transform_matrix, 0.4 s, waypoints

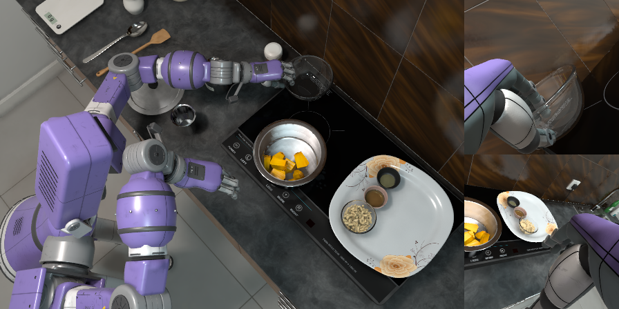R 413 75 412, 0 0 -100, 100 0 0, 96, tips 15 -12 123, 21 106 124, 4 106 125, -13 107 122. L 587 511 127, 53 15 -84, -83 -12 -55, 17, tips 15 -30 124, 21 -62 126, 5 -62 126, -12 -66 121. Camera 578 -305 1534, -10 37 -92, 100 6 -8
right matrix: 0.000 1.000 0.001 0.413 1.000 0.000 0.000 0.075 0.000 0.001 -1.000 0.412; gripper: 0.096; thumb: 0.015 -0.012 0.123; index: 0.021 0.106 0.124; middle: 0.004 0.106 0.125; ring: -0.013 0.107 0.122
left matrix: 0.185 -0.828 0.529 0.587 -0.981 -0.124 0.149 0.511 -0.058 -0.546 -0.836 0.127; gripper: 0.017; thumb: 0.015 -0.030 0.124; index: 0.021 -0.062 0.126; middle: 0.005 -0.062 0.126; ring: -0.012 -0.066 0.121

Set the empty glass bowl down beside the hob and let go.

left matrix: 0.186 -0.825 0.533 0.571 -0.981 -0.124 0.150 0.509 -0.057 -0.551 -0.833 0.167; gripper: 0.028; thumb: 0.015 -0.026 0.124; index: 0.021 -0.069 0.126; middle: 0.004 -0.069 0.125; ring: -0.012 -0.069 0.122
